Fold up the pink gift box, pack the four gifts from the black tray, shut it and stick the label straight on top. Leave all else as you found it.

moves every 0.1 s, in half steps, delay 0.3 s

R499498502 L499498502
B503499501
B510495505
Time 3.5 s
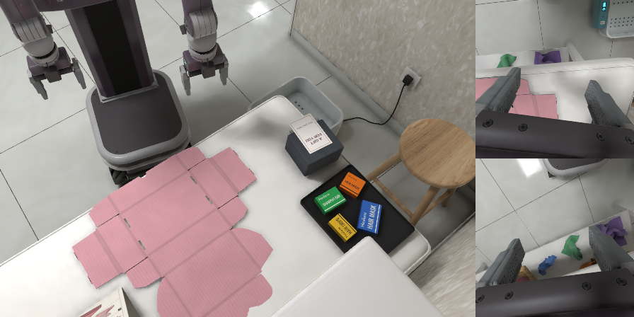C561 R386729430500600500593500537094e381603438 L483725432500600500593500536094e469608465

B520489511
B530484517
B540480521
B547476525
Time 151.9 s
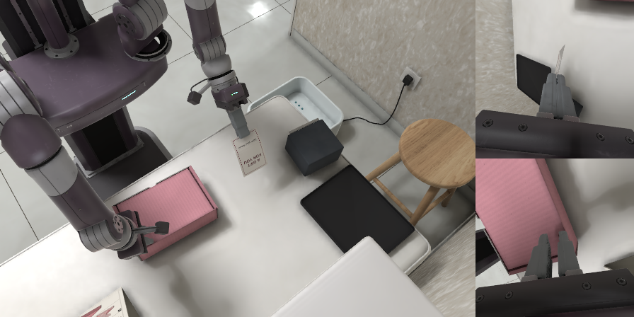C561 R451740329517595527530521407014e411632345 L504718384537571440463571561000e468610431

R499512502 L393502426
R499512502 L394504425
L394504425500502500500
L395504426
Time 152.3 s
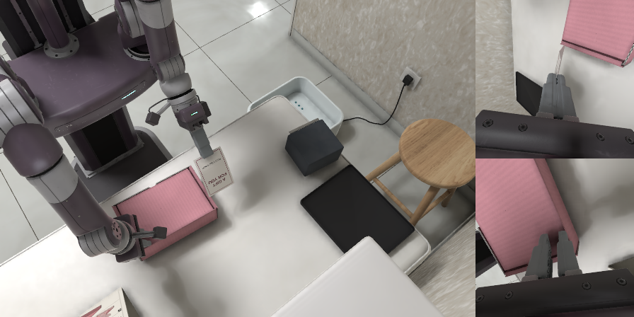C561 R451742329517595527530521407013e412634344 L481718370538571440463571560000e454611421

L411508438
L433516450
R500512503 L455524467
L470530479
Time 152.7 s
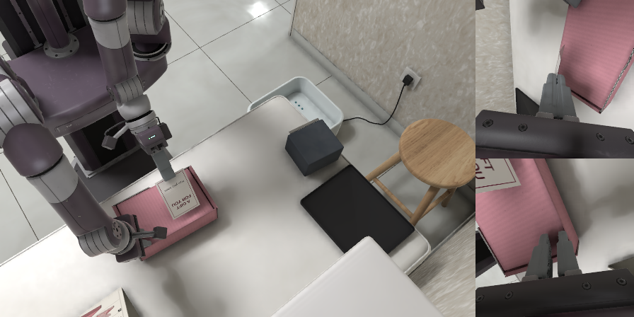C561 R451743329517595527530521407013e412634344 L461720355538571440463571560000e440614412

L480538497
L486544512
L488546519
L490544520
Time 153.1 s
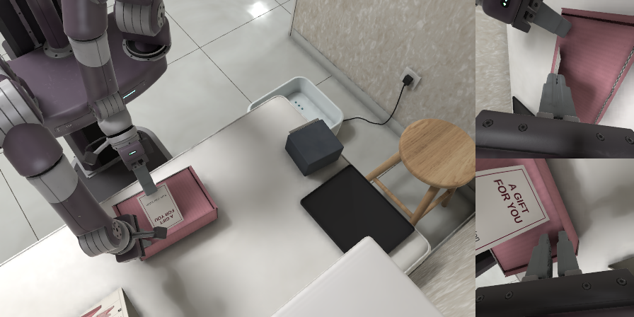C561 R451743329517595527530521407013e412634344 L453726351537571440463571560000e435620405

L490542515
L494536511
L498520506
L498506503500500500500
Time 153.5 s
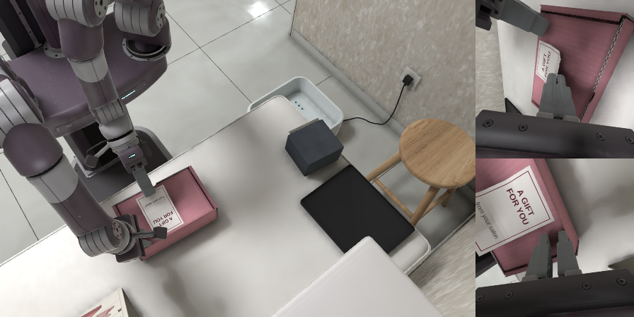C561 R451743329517595527530521407013e412634344 L451736355537571440463571560000e431627400

hold
hold
L500500500500500500500
hold
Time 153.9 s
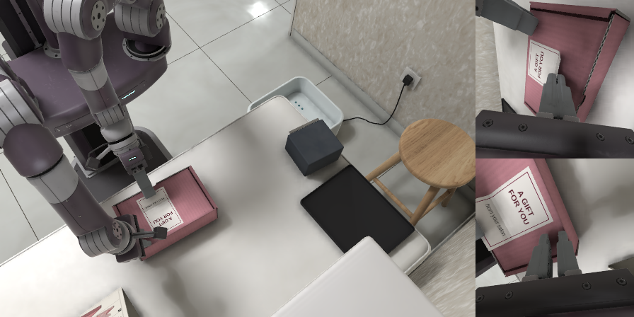C561 R451743329517595527530522407013e412634344 L450739355538570439463571560000e430630398

L500498500
hold
L500498500500500500524
hold
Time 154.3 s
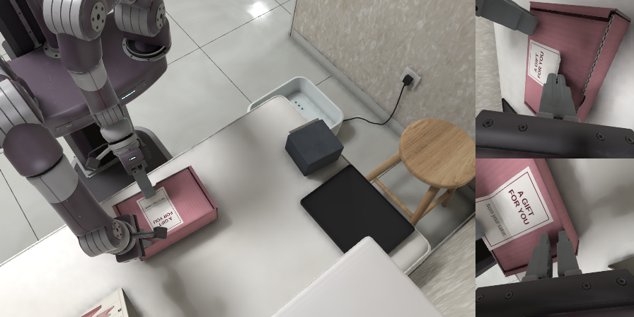C561 R451743329517595527530521407013e412634344 L450739355538570439463571560000e430630398

hold
hold
L499500502502500501500
L490500515505500504500
